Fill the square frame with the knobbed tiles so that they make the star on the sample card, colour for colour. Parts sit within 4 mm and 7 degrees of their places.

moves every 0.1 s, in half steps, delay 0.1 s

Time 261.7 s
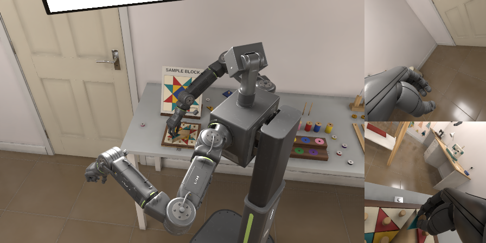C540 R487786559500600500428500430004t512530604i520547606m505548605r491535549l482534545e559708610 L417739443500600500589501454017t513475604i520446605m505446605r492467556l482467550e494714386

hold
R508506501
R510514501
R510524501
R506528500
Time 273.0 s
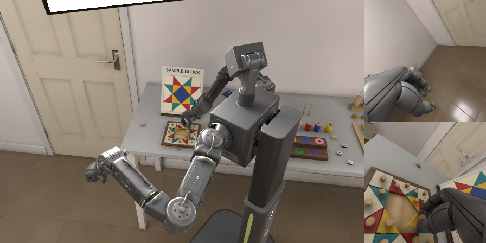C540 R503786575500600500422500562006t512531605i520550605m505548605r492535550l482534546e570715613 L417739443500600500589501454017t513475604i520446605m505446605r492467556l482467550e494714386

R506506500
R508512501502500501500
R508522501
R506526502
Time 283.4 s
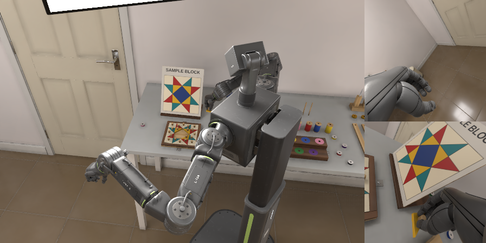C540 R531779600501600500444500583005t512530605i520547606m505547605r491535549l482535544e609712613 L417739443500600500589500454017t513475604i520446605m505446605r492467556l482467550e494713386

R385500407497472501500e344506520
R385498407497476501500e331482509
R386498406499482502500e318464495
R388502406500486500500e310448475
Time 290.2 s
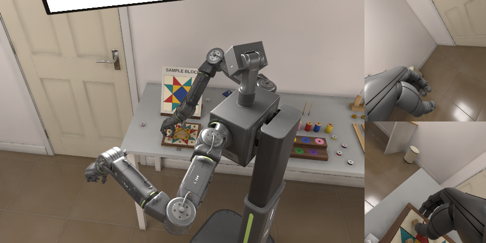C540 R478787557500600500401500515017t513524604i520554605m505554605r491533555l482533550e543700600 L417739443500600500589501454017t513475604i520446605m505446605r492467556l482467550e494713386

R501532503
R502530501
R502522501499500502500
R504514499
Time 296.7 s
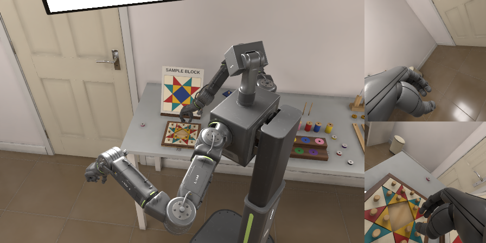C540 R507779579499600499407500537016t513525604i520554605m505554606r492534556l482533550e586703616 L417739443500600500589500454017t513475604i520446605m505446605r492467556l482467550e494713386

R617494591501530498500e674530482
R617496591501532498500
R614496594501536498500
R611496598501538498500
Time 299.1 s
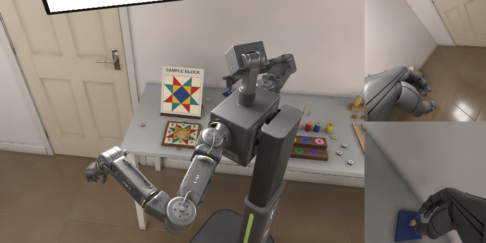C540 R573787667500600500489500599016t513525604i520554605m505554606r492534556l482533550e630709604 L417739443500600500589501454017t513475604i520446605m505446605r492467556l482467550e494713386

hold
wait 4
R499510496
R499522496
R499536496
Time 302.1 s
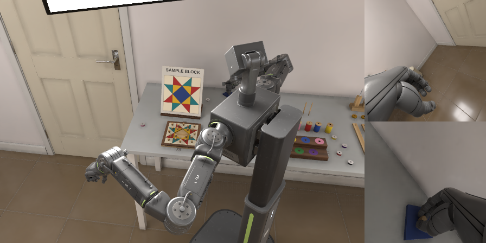C540 R572795666500600500489500599005t513529604i520546605m506549605r492534552l482533548e627711606 L417739443500600500589500454017t513475604i520446605m505446605r492467556l482467550e494713386

R503482499
R503470497t500505499m499496499
R500458494
R494440481502494501500m499496498r500500499
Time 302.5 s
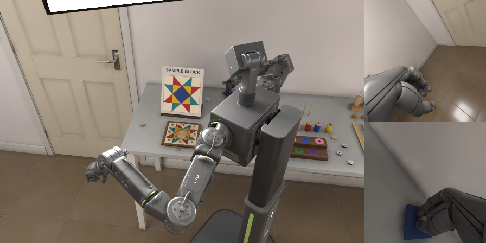C540 R572791666500600500489500599005t513529605i520545605m505548606r492535551l482534546e629710605 L417739443500600500589500454017t513475604i520446605m505446605r492467556l482467550e494713386

R485426463502486501500m500496498l501500499
R474420439501474503500
R463422414499462502500t500506498
R453428398500454500500m500496498r500501499l500500499
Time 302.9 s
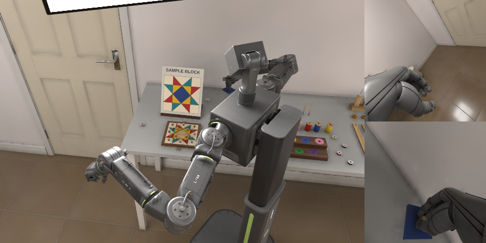C540 R569781660500600501480499598005t513529605i520545605m505548605r492534550l482534545e636709600 L417739443500600500589500454017t513475604i520446605m505446605r492467556l482467550e494713386

R448434388500450500500
R446442383500448500500
R444450383498448499500e522504478
R444458383498448499500
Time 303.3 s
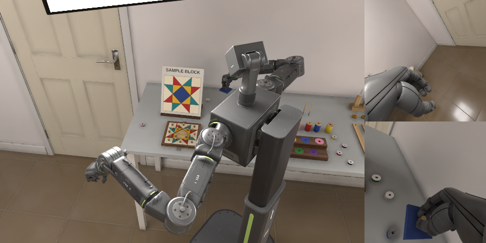C540 R561771642500600501455499589005t513530604i520545605m505548605r492535549l482534545e641708595 L417739443500600500589500454017t513475604i520446605m505446605r492467556l482467550e494713386

R441464384498448499500
R439472385497448501500
R436476388497448501500
R431484391497446501500
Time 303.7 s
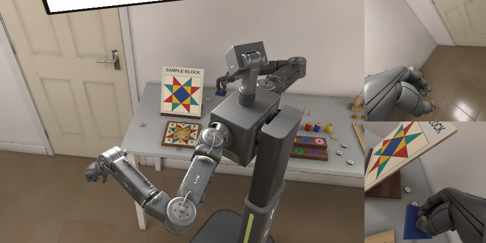C540 R551765624500600501432499573005t513530604i520545605m505548605r492535549l482534545e641708596 L417739443500600500589501454017t513475604i520446605m505446605r492467556l482467550e494713386

R424492393500446500500
R417502395500446500500
R408510396498448499500
R400520400497448501500
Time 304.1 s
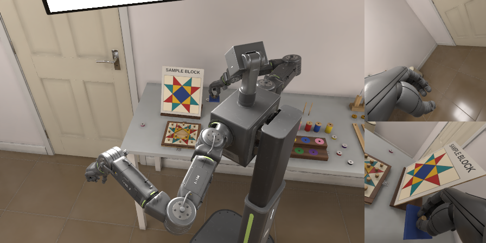C540 R539764607500600501413499550005t513530604i520545605m505548605r492535549l482534545e632708603 L417739443499600500589501454017t513475604i520446605m505446605r492467556l482467550e494713386

R393528402497450501500e373498566
R390538405499454502500
R392542407500456500500t499506498i499500500m500495497
R393550408500460500500
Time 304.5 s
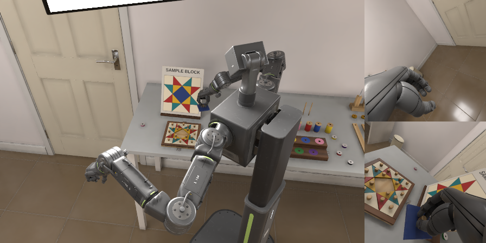C540 R521768592500600501403500525005t513530604i520545605m505548605r492535549l482534545e610708613 L417739443500600500589501454017t513475604i520446605m505446605r492467556l482467550e494713386

R395552409499462502500
R402554415499466502500
R413554425499470502500e372532498
R431552440499476502500e399526494
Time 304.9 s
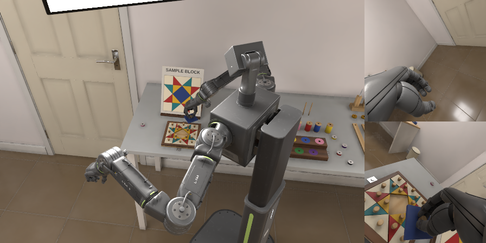C540 R504777578500600501400500504005t513529604i519546605m506548605r492535549l482534545e587713616 L417739443500600500589500454017t513475604i520446605m505446605r492467556l482467550e494713386

R450546454499482502500
R470538471499488502500
R482530484
hold
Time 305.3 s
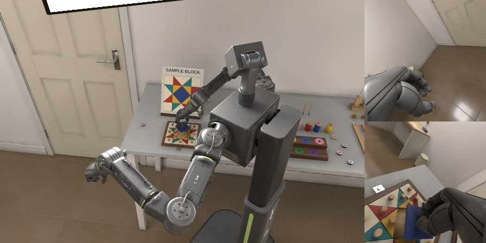C540 R496784571500600501400500494005t513529604i519546605m506548605r492535549l482534545e577716614 L417739443500600500589500454017t513475604i520446605m505446605r492467556l482467550e494713386

hold
hold
hold
hold
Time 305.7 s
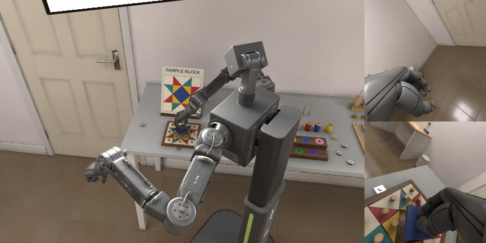C540 R495786571499600501400500494005t513529604i519546605m506548605r492535549l482534545e576717614 L417739443500600500589500454017t513475604i520446605m505446605r492467556l482467550e494713386

hold
R504500501
R506500502
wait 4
R503506499498496499500
R503514497498492499500
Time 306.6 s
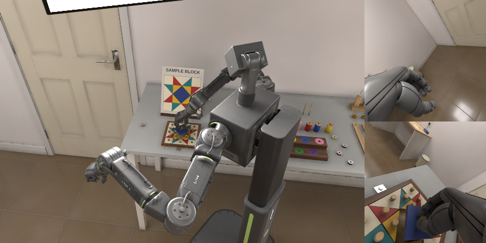C540 R495786571499600501400500494005t513529604i519546605m506548605r492535549l482534545e577717614 L417739443500600500589500454017t513475604i520446605m505446605r492467556l482467550e494713386

R504522495498492499500
R503526497
R504524499
R504520501
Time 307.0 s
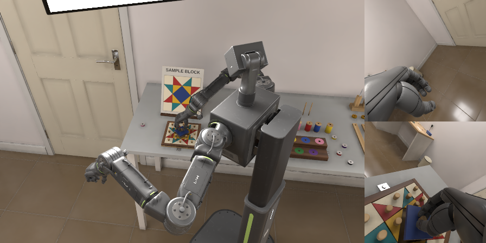C540 R496790570500600500401500490005t513529604i519546605m506548605r492535549l482534545e576719614 L417739443500600500589500454017t513475604i520446605m505446605r492467556l482467550e494713386

R502516501
R503514499
R503512499
R503508499
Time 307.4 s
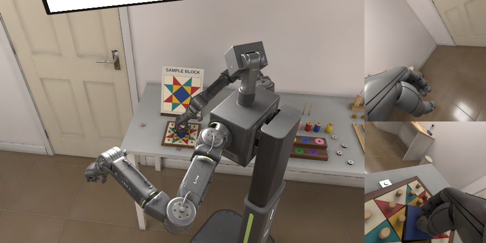C540 R496793570500600500401500490005t513529604i519546605m506548605r492535549l482534545e576721613 L417739443500600500589501454017t513475604i520446605m505446605r492467556l482467550e494713386

R502506501
hold
hold
hold
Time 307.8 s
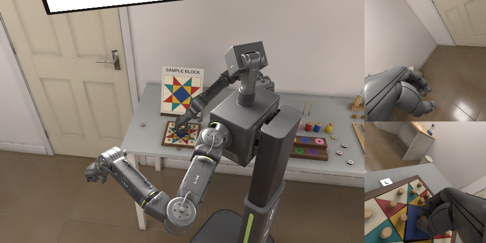C540 R496794570500600500401500490006t513529605i519546605m505548605r492535549l482534545e576721613 L417739443500600500589501454017t513475604i520446605m505446605r492467556l482467550e494713386

Rt499505499i500499500m499496499
Rt500502500m500499500
Rt500499500i500501500m500501500
Rt500499500i500502500
Rt500498500i500503500m500502500
Rt500497500i500503500m500503500
Rt500496500i500503500m500504500
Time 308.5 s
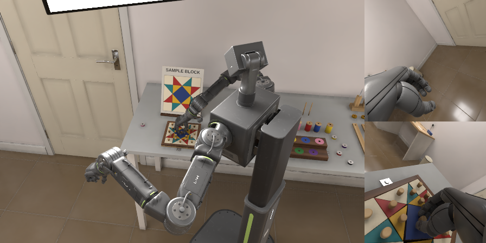C540 R496794570500600500401500490010t513527605i519548605m506551605r492535549l482534545e576721613 L417739443500600500589500454017t513475604i520446605m505446605r492467556l482467550e494713386

hold
Rt500497500m500501500
hold
R504498499
R504492499
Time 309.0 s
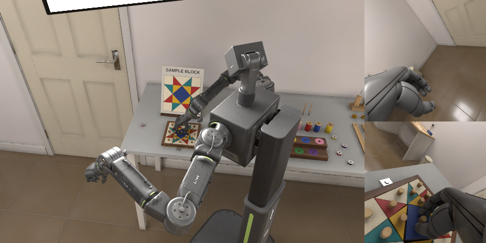C540 R496794570500600500401500490015t513524604i519551605m506553605r492535549l482534545e576721613 L417739443500600500589500454017t513475604i520446605m505446605r492467556l482467550e494713386

R504482501t500500499i500502500r500500501l500500501
R502468501t500501500m500501500l500499503
R501454503i500503500r500500503
R501438509l500499503
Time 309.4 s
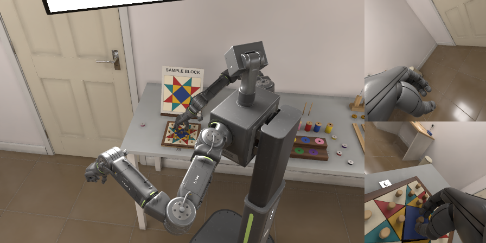C540 R496790570500600500401500490016t513524604i519552605m506554605r492535551l482533547e577719614 L417739443500600500589500454017t513475604i520446605m505446605r492467556l482467550e494713386

R499426521e510446508
R498416539r499500502
R497416554l500500501
R497426560l500500502
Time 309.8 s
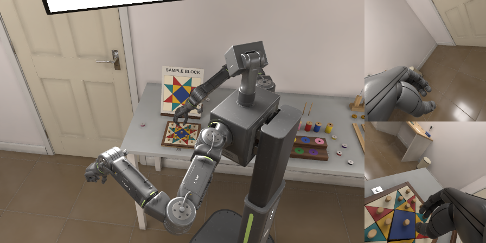C540 R495777575500600500401500490017t513524604i519554605m506554605r491535553l482533549e580710615 L417739443500600500589500454017t513475604i520446605m505446605r492467556l482467550e494713386

R498440558r500500501
R497462547l501500501
R498482537r500499501
R500500525503500499500
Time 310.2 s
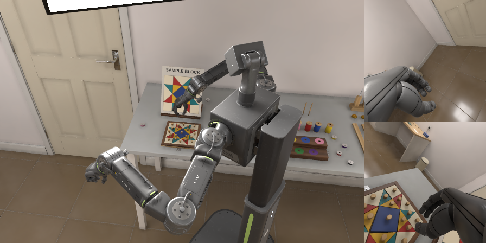C540 R494770584500600500401500490017t513524604i519554605m506554605r491535554l482533550e584705616 L417739443500600500589500454017t513475604i520446605m505446605r492467556l482467550e494713386

R502510513
R503510505r500499501
hold
hold
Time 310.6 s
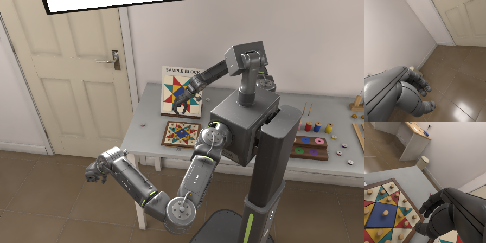C540 R494771585501600500401501490017t513524604i519554605m506554605r491534555l482533550e583705616 L417739443500600500589500454017t513475604i520446605m505446605r492467556l482467550e494713386

hold
R502500501
hold
hold
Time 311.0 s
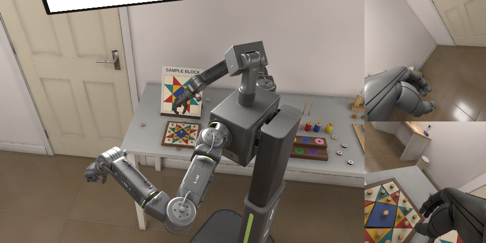C540 R494771585500600501401501490017t513524604i519554605m506554605r491534556l482533550e583705616 L417739443500600500589501454017t513475604i520446605m505446605r492467556l482467550e494713386

hold
hold
hold
hold
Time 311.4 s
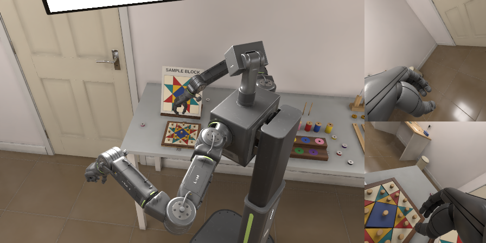C540 R494771585501600501401501490017t513524604i519554605m506554605r491534556l482533550e583705616 L417739443500600500589500454017t513475604i520446605m505446605r492467556l482467550e494713386

done
